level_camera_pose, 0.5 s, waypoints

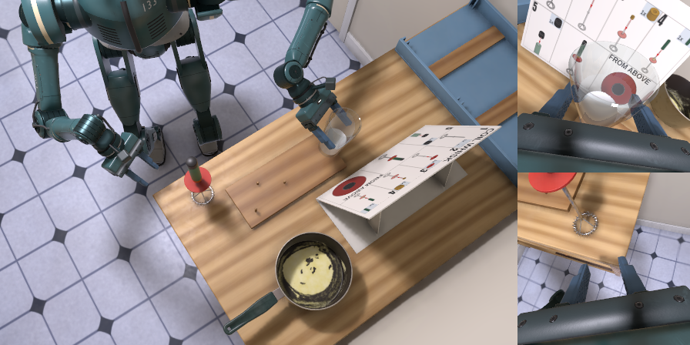R -287 1241 436, 56 78 -28, -46 1 -89, 45. L 229 1166 528, 67 50 -55, -55 -15 -82, 82. Base. Camera 1331, 1 94 33, 100 -1 0
R428810359556578472454501411045 L557791382567550445445485418082 B500500500

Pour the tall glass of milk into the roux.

R428810359557577472454501411045 L540786370541548423422474443074
